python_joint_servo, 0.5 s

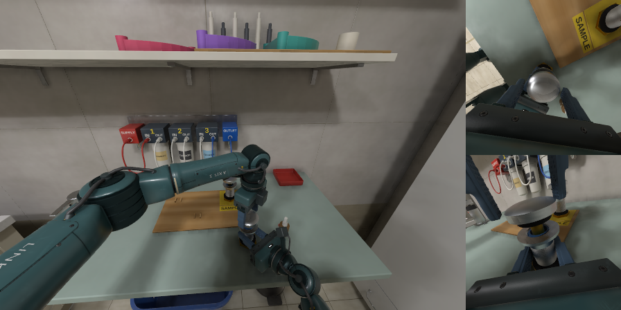R joints -12 -1 -4 115 -130 37 -51, 475 -99 41, 84 51 -18, 52 -86 0, 40. L joints 88 -7 -88 65 -95 93 120, 472 -101 125, 2 3 -100, 74 -67 0, 73. Torso joints 403. Base. Camera 120 -10 522, 89 -10 -45, -11 -99 0
right.servo_j([-0.213, -0.025, -0.062, 2.007, -2.274, 0.640, -0.890])
right.gripper.move(0.040)
left.servo_j([1.527, -0.120, -1.528, 1.138, -1.661, 1.616, 2.088])
left.gripper.move(0.073)
torso.move(0.403)
base.move(0.000, 0.000, 0.000)

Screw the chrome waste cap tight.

right.servo_j([-0.213, -0.025, -0.060, 2.003, -2.273, 0.641, -0.887])
right.gripper.move(0.030)
left.servo_j([1.528, -0.123, -1.539, 1.132, -1.656, 1.609, 1.828])
left.gripper.move(0.061)
